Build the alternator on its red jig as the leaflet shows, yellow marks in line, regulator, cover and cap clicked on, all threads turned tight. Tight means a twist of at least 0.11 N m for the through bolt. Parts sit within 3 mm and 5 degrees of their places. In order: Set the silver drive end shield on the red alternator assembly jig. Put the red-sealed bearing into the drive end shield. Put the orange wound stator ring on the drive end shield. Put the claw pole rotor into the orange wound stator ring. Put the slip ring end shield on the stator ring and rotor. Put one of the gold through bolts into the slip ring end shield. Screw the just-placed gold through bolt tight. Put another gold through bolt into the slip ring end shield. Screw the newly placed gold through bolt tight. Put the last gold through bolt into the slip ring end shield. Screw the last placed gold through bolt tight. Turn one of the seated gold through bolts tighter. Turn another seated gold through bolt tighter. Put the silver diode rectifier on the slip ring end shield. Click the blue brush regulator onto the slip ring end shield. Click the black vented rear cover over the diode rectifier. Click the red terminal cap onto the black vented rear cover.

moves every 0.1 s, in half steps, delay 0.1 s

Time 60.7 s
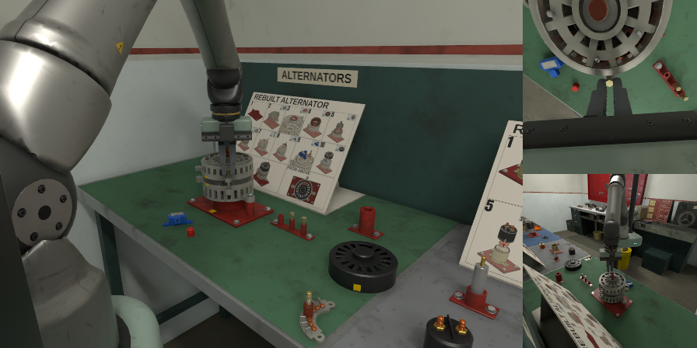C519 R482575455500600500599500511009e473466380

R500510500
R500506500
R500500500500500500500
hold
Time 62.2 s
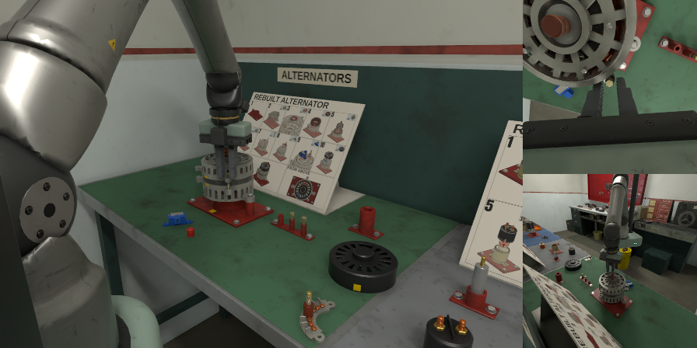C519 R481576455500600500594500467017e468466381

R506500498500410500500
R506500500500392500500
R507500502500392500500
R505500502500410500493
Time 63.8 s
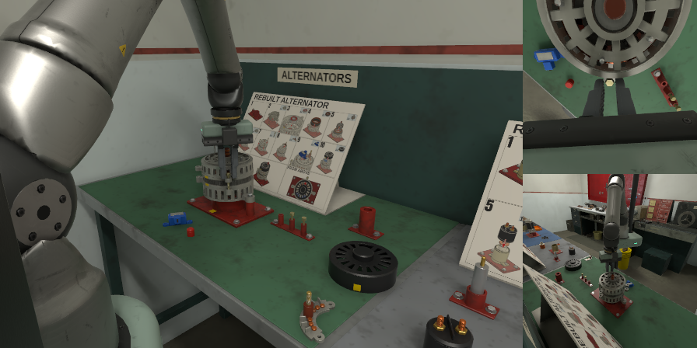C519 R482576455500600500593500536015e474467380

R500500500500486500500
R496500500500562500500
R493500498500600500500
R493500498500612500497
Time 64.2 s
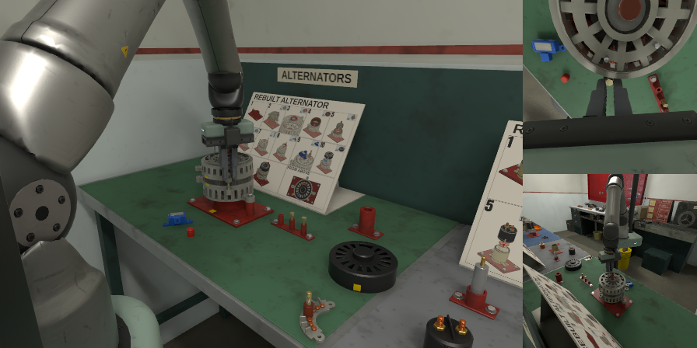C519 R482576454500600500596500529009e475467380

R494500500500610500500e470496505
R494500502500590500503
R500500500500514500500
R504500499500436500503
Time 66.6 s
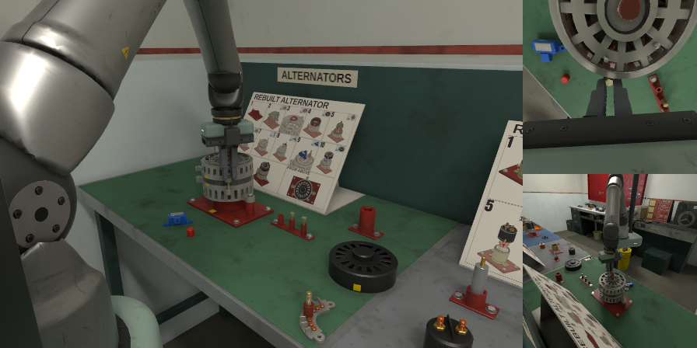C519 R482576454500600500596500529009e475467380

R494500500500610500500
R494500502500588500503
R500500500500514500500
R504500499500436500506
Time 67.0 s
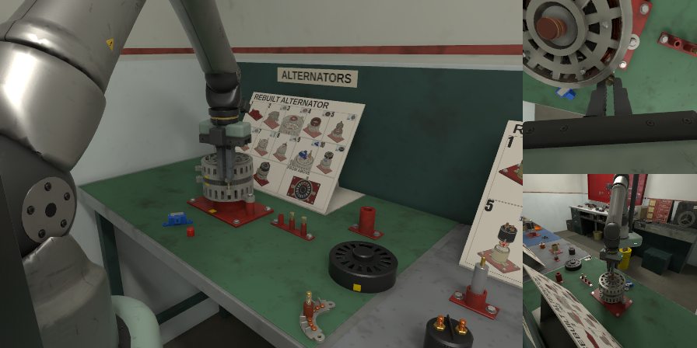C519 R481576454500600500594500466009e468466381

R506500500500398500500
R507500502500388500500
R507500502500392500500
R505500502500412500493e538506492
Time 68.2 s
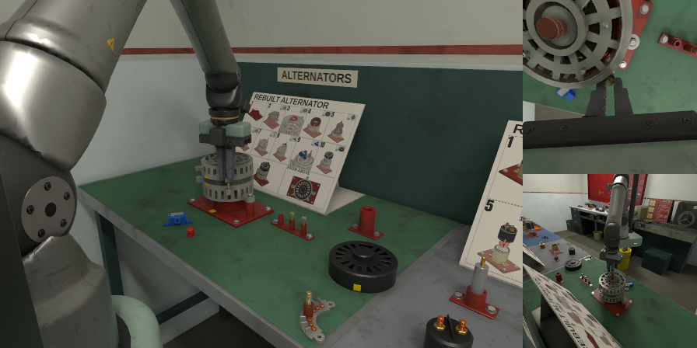C519 R481576455500600500592500461010e467466381

R506500500500398500500
R506500500500388500500
R507500502500392500500
R505500502500412500493
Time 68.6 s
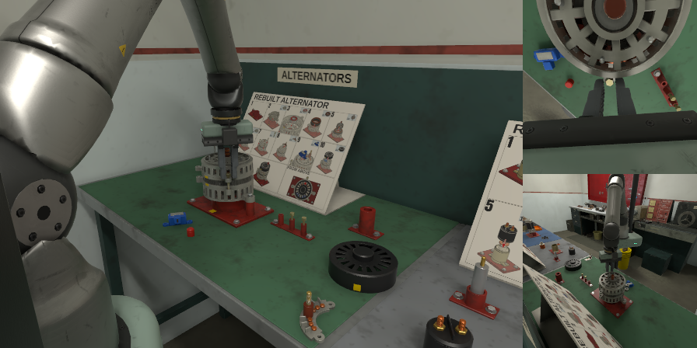C519 R482576454500600500593500536015e474467380

R501500502500486500500
R497500499500562500500
R493500498500602500497
R493500498500610500500e468494506
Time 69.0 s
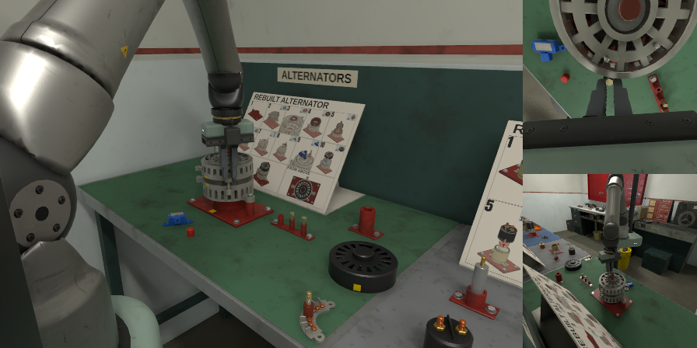C519 R482576454500600500596500529009e475467380

R494500500500598500500
R494500502500580500500
R496500501500546500500
hold
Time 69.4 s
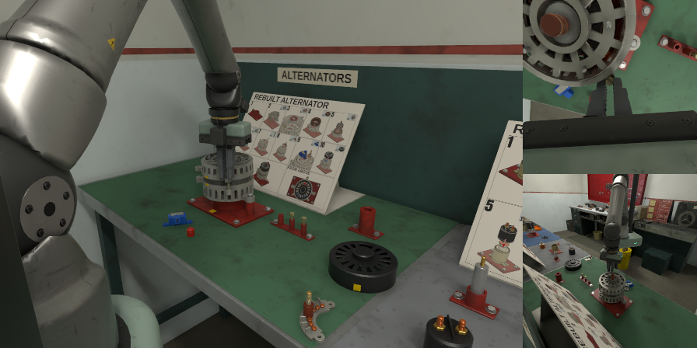C519 R481576454500600500593500462009e468466381

R500500500500502500500
hold
hold
R502500499500466500503
R504500499500430500506
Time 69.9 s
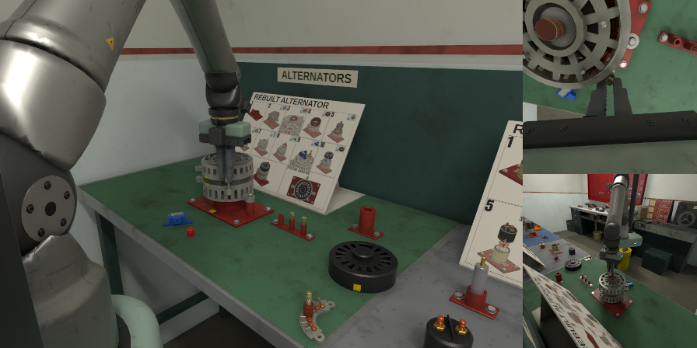C519 R481576454500600500593500463009e468466381

R506500500500406500500
R509500501500392500500
R507500502500392500500
R505500502500412500493
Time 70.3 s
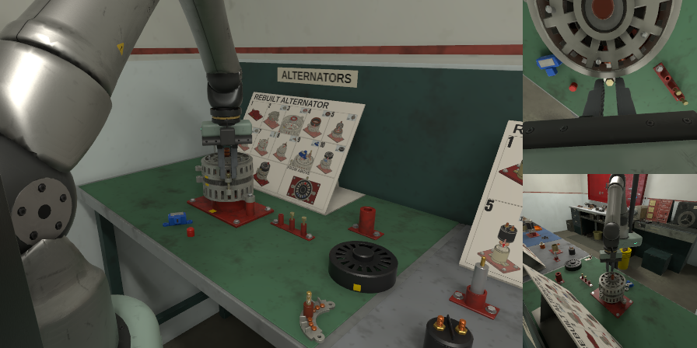C519 R482576454500600500597500526015e474467380

R500500500500486500500
R497500499500564500500
R495500498500602500500
R493500498500612500497
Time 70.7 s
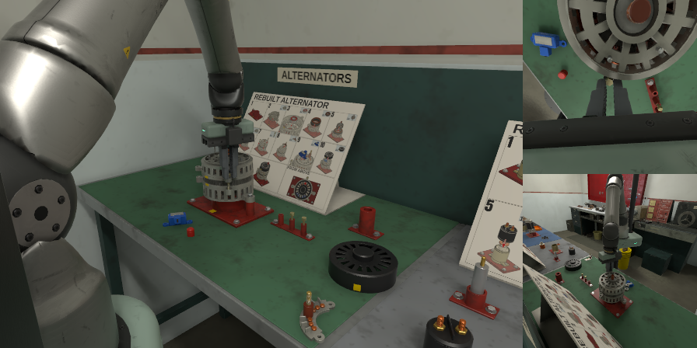C519 R482576454500600500592500538009e475467380

R494500500500608500500e468498506
R494500502500588500503
R500500500500514500500
R504500499500436500503
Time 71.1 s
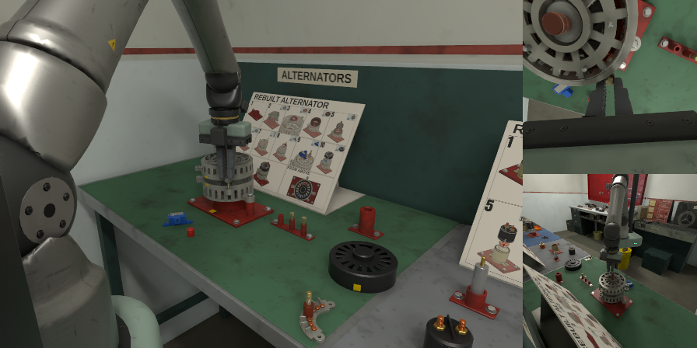C519 R481576455500600500592500462012e468466381

R508500499500400500500
R507500502500388500500
R505500502500392500500
R505500502500412500493
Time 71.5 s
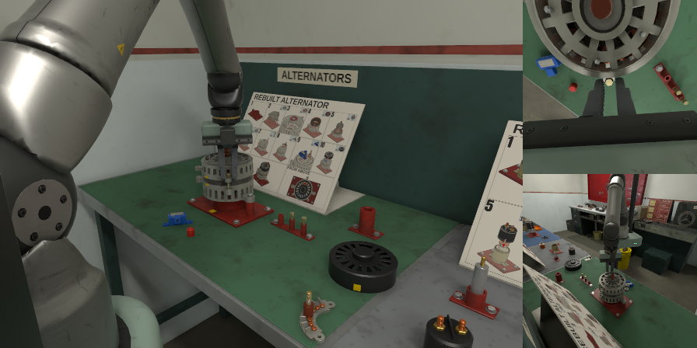C519 R482576455500600500597500526015e474467380

R500500500500484500500
R497500499500562500500
R495500498500602500500
R493500498500612500497
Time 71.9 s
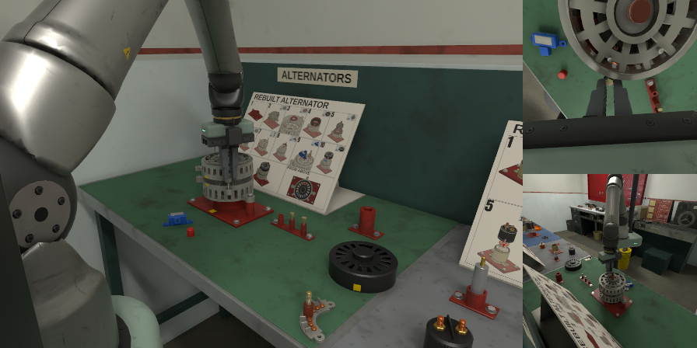C519 R482576455500600500592500539009e475467380

R494500500500608500500e468496506
R494500502500590500503
R498500501500516500500
R504500499500436500506
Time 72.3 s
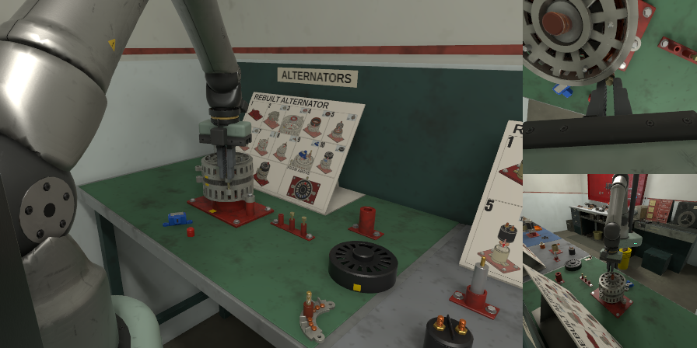C519 R481576455500600500592500461012e468466381

R508500499500398500500
R508500499500388500500
R505500502500392500500
R505500502500412500493
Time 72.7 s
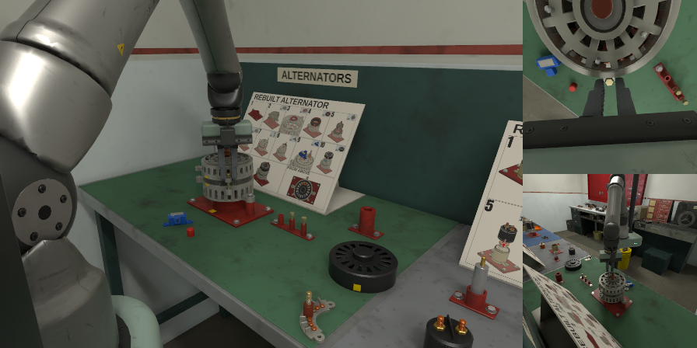C519 R482576454500600500597500526015e474466380

R501500502500484500500
R497500499500562500500
R493500498500602500500
R493500498500612500500
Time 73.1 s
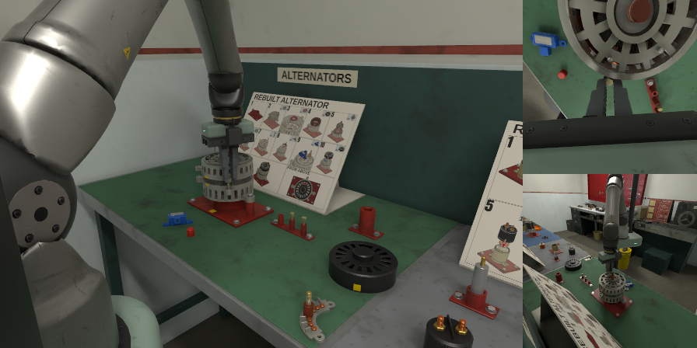C519 R482576454500600500592500539009e475467380

R494500500500608500497e468496506
R494500502500590500500
R498500501500516500503
R504500499500436500506
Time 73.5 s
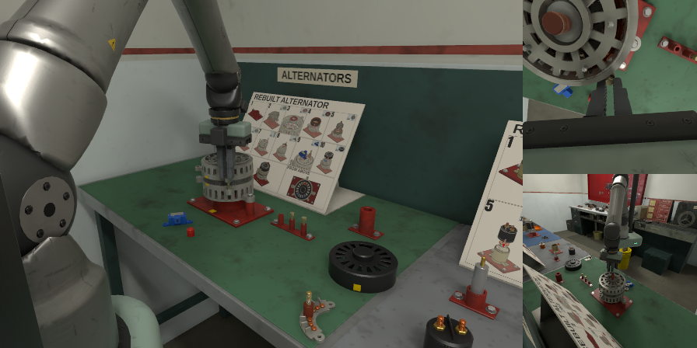C519 R481576454500600500592500461011e468466381

R508500499500398500500
R509500501500388500500
R507500502500392500500
R505500502500410500493
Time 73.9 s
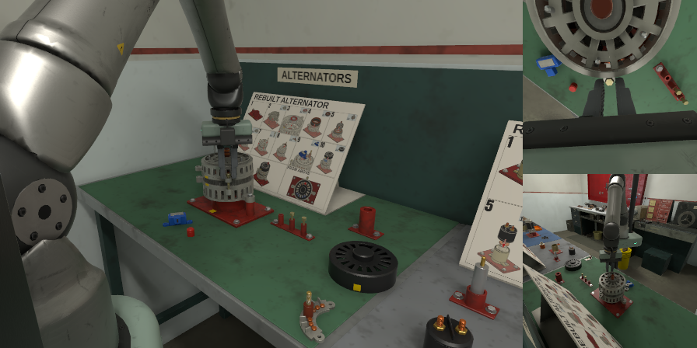C519 R482576454500600500597500526015e474467380

R500500500500484500500
R496500500500564500500
R493500498500602500500
R493500498500612500497
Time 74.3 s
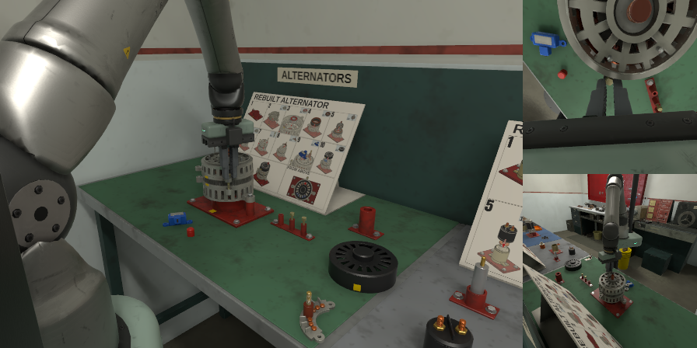C519 R483576454500600500592500539009e475467380

R492500501500610500500e468498506
R494500502500588500503
R498500501500514500500
R504500499500436500503
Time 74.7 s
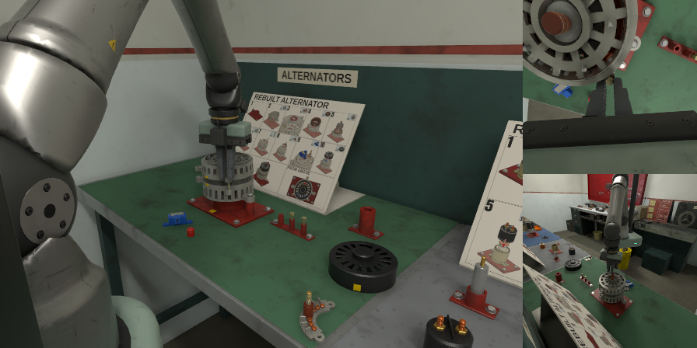C519 R481576454500600500592500462012e468466381

R508500499500398500500
R509500501500388500500
R505500502500392500500
R505500502500412500493
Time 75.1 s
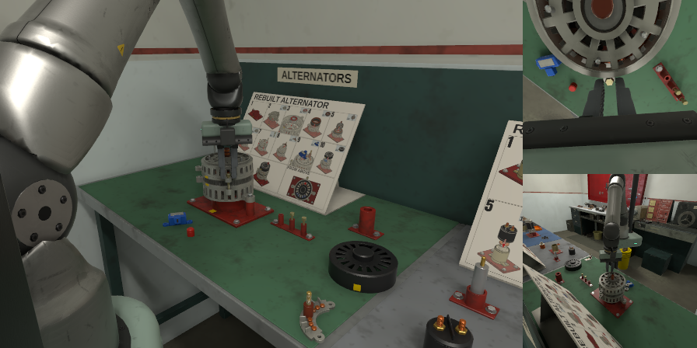C519 R482576454500600500597500526015e474467380

R500500500500486500500
R497500499500564500500
R493500498500602500500
R493500498500612500500
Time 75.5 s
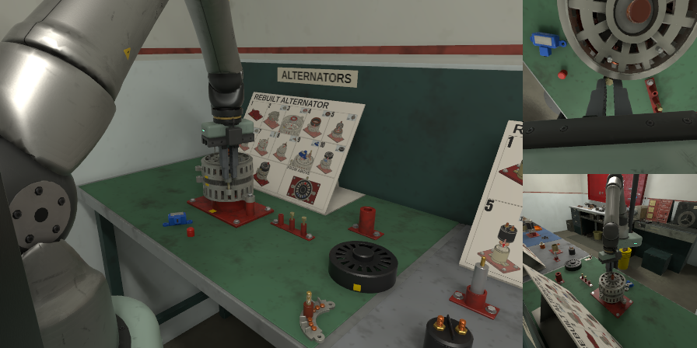C519 R482576454500600500592500538009e475467380

R494500500500608500497
R494500502500588500500
R498500501500514500503
R504500499500436500506e530500495
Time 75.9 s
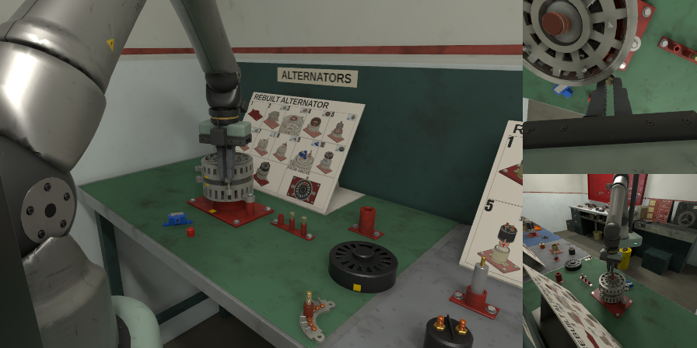C519 R481576454500600500592500462009e467466381

R506500500500398500500
R509500501500388500500
R505500502500392500500
R505500502500412500493
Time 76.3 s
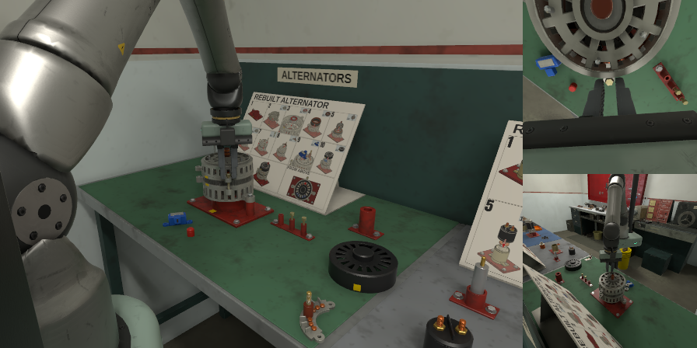C519 R482576454500600500597500526015e474466380

R502500499500486500500
R497500497500562500500
R493500498500600500500
R493500498500612500497
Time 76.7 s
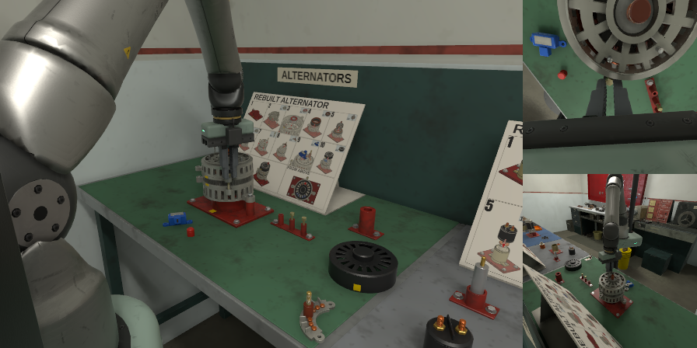C519 R482576455500600500592500539009e475467380

R494500500500610500500
R494500500501590502503
R498500501500514500500
R504500499500436500506
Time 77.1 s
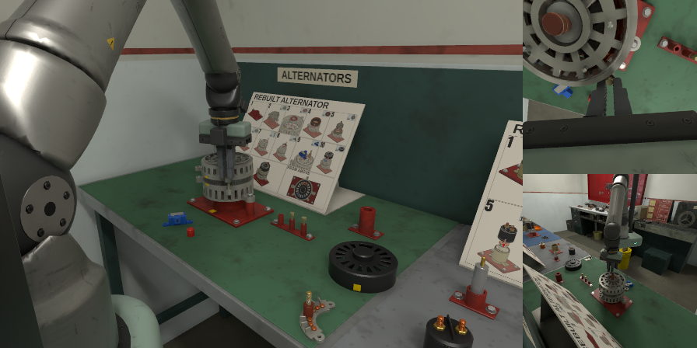C519 R481576455500600501592500461012e467466381

R508500499500398500500
R508500499500390500500e546508491
R505500502500402500500
R505500502500420500500
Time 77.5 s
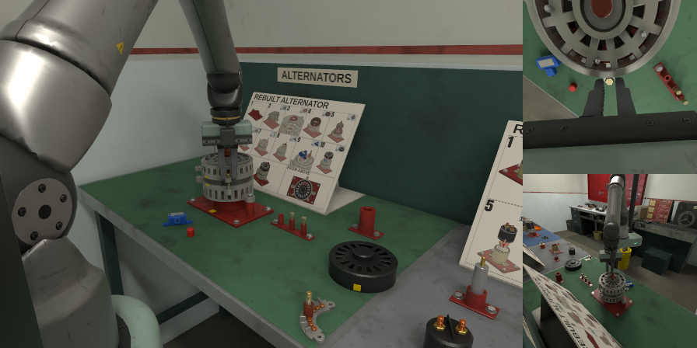C519 R482576454500600500597500525015e474466380

R501498502500454500500
hold
hold
hold
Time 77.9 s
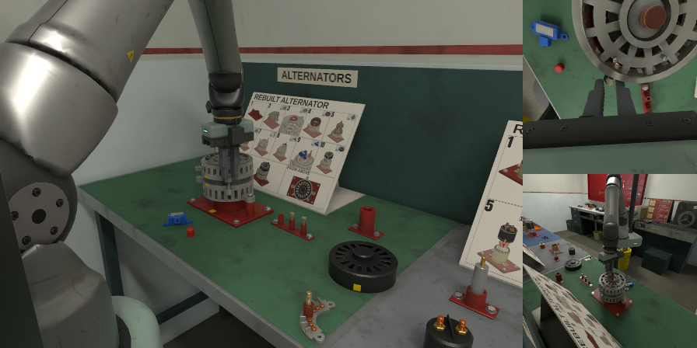C519 R483576455500600500580500560015e478467379

R499502498500534500493
R497500499500570500500
R493500498500592500500
R493500498500606500500
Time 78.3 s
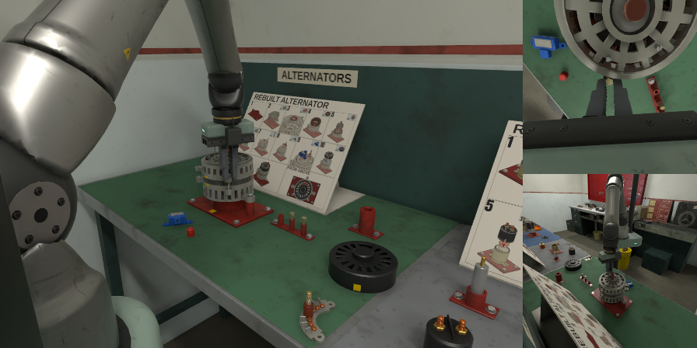C519 R482576454500600500596500527009e473466380

R494500500500608500497
R494500502500588500500
R498500501500514500503
R504500499500438500506
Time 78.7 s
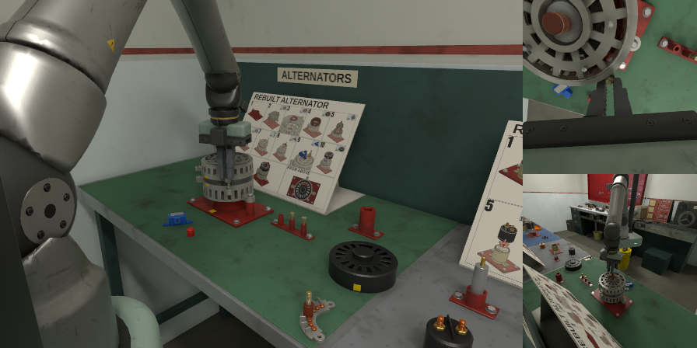C519 R481576454500600500592500462009e467466381

R508500499500398500500
R507500502500386500500
R507500502500390500500
R505500502500412500493
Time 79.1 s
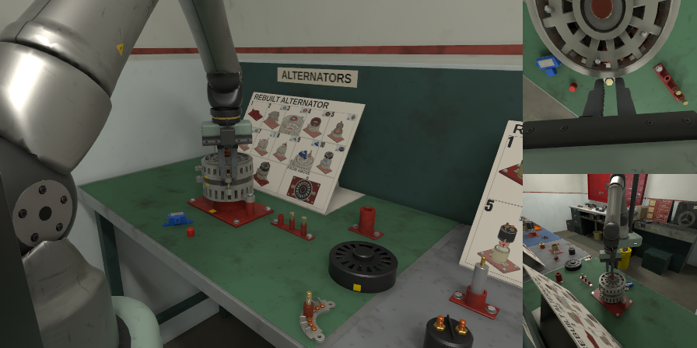C519 R482576455500600500593500536015e476467380

R500500500500486500500e513502499
R496500500500564500500
R493500498500602500500
R493500498500612500497
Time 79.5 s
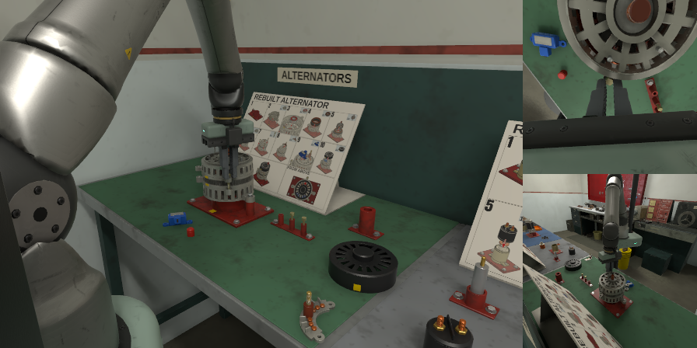C519 R483576454500600500592500538009e476467380

R494500500500608500500
R494500502500588500503
R498500501501514502500
R504500499500438500503
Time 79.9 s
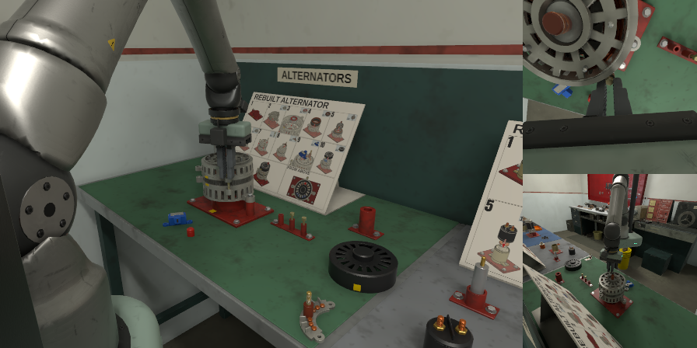C519 R481576455500600500592500462012e467466381

R508500499500400500500
R506500500500388500500
R507500502500390500500
R505500502500410500493
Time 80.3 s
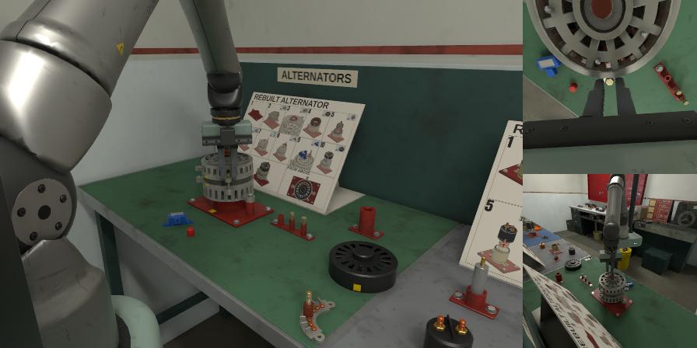C519 R482576454500600500593500536015e476467380

R501500502500486500500
R495500498500564500500
R493500498500602500500
R493500498500612500497
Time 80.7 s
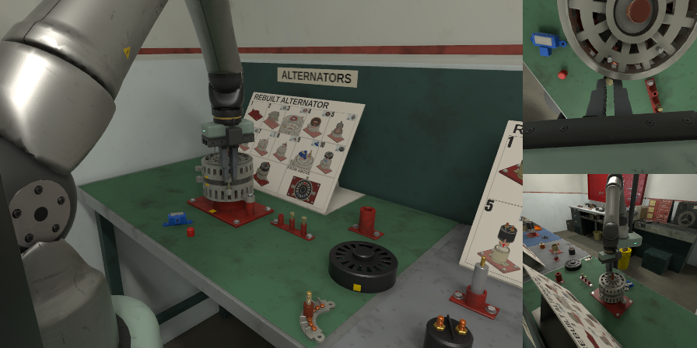C519 R482576454500600500592500538009e475467380

R494500500500608500500e469498508
R494500502498588501503
R498500501500514500500
R504500499500438500503
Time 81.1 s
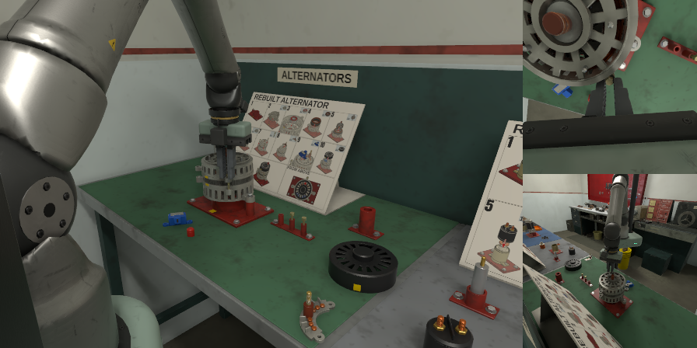C519 R481576455500600500592500462012e468466381

R508500499500400500500
R509500501500388500500
R505500502500390500500
R505500502500410500493
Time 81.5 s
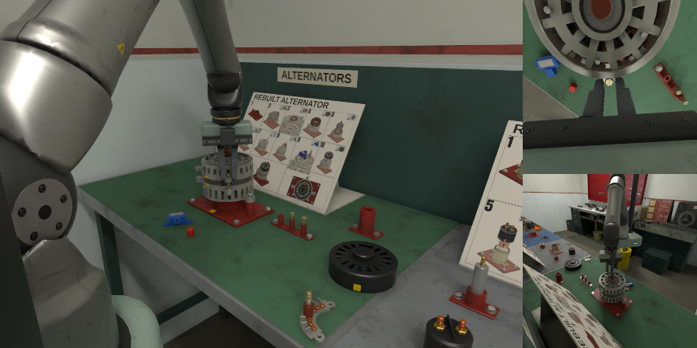C519 R482576454500600500597500526015e474467380

R500500500500486500500
R497500497500564500500
R493500498500602500500
R493500498500612500497
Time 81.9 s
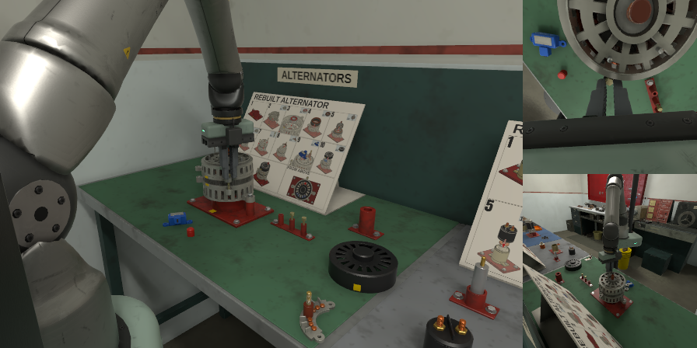C519 R482576455500600500592500539009e475467380

R494500500500608500500
R494500500500588500503e478500504
R498500501500516500500
R504500499500438500504
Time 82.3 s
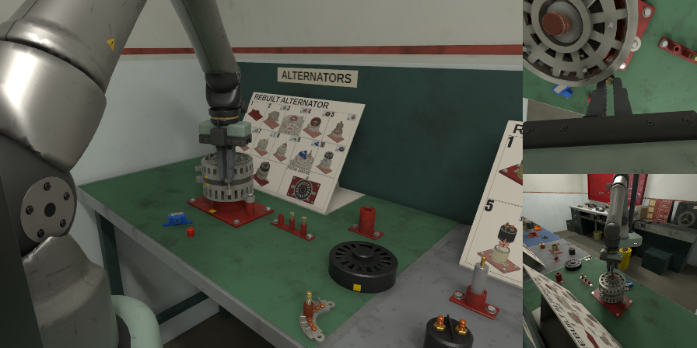C519 R481576455500600500592500462011e468466381

R508500499500398500500
R506500500500388500500
R505500502500392500500
R505500502500410500493
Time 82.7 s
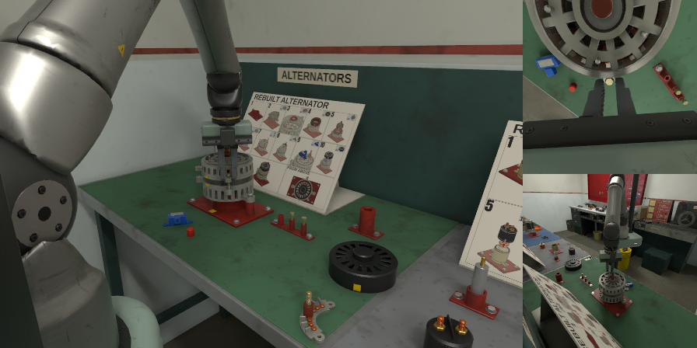C519 R482576454500600500597500526015e474467380

R503500501500484500500
R497500499500564500500
R493500498500602500500
R493500498500612500497
